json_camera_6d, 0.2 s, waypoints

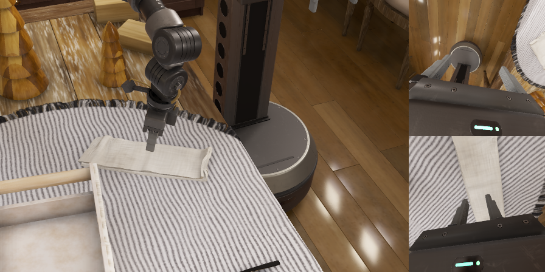R -127 10 1368, -21 69 69, 15 -67 72, 39. L 322 -333 1381, -3 73 68, -92 25 -31, 110. Camera 1037, 3 -73 -68
{"right": {"position": [-0.127, 0.010, 1.368], "rotation": [-0.966, -0.255, -0.034, 0.153, -0.674, 0.723], "gripper": 0.039}, "left": {"position": [0.322, -0.333, 1.381], "rotation": [0.400, 0.635, -0.661, -0.916, 0.250, -0.314], "gripper": 0.110}}

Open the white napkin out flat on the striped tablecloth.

{"right": {"position": [-0.129, 0.040, 1.385], "rotation": [-0.967, -0.252, -0.037, 0.148, -0.674, 0.723], "gripper": 0.039}, "left": {"position": [0.322, -0.333, 1.381], "rotation": [0.400, 0.635, -0.661, -0.916, 0.250, -0.314], "gripper": 0.110}}
